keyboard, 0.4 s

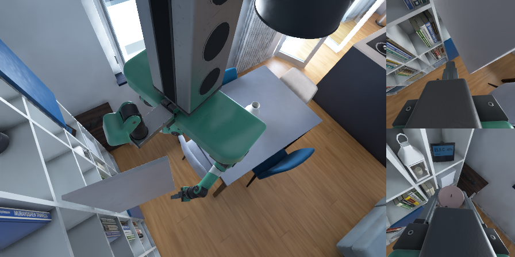R -470 1153 576, -76 64 13, 17 0 99, 51. L -76 1290 170, -67 74 -5, -8 0 100, 0. Base. Camera 2310, 4 89 45, 100 -4 0

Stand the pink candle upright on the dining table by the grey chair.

R> x10 L> a47 r8 w54 e11
